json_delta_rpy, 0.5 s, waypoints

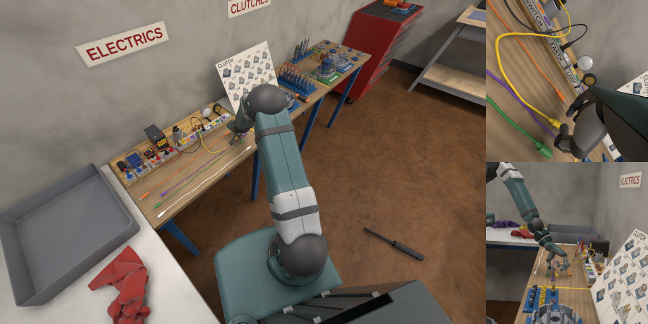R 721 -39 874, 16 -32 -93, 93 37 3, 8, tips 17 30 106, 18 63 107, 6 43 74. Base. Camera 10 151 1629, 56 -18 -81, -30 -95 0

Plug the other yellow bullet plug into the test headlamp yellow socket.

{"arm": {"position": {"x": -0.9, "y": -2.0, "z": -26.9}, "rotation": {"roll": 0.9, "pitch": 0.3, "yaw": -1.1}, "index": {"index_x": -0.6, "index_y": 0.2, "index_z": 0.0}, "middle": {"middle_x": -0.1, "middle_y": 0.0, "middle_z": 0.3}}}
